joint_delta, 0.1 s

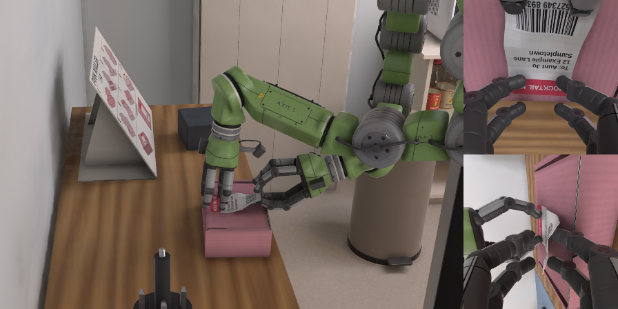R joints -66 -40 37 98 -42 -85 -78, 407 0 100, 94 -4 -34, -34 1 -94, 19, tips 18 -14 147, 18 20 148, -18 15 147, -18 -15 147. L joints -27 -10 74 41 38 -121 -24, 510 -4 83, 14 -1 -99, 2 100 0, 33, tips 19 24 147, 18 -25 147, -18 -26 147, -18 25 146. Torso joints 689. Base. Camera 624 1356 866, -10 -89 -45, -100 9 3

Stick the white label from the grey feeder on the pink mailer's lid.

R471494500505509461530496t500500500i500496498m500500500r500499500 L500497491505489512493505t500502501i500498502m500500500r500500500 B500500500
